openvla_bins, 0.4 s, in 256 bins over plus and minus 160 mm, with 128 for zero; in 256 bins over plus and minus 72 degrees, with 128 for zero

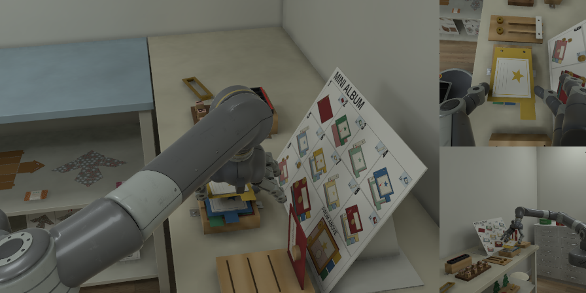R 23 88 1111, -4 49 87, 99 -11 10, 90, tips 0 -60 176, 30 100 173, 0 54 178, -30 100 174. Base. Camera 746, -3 -86 -52

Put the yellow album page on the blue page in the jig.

127 127 137 128 128 128 125 128 128 128 128 128 128 128 128 128 128 128 128 128 128 128
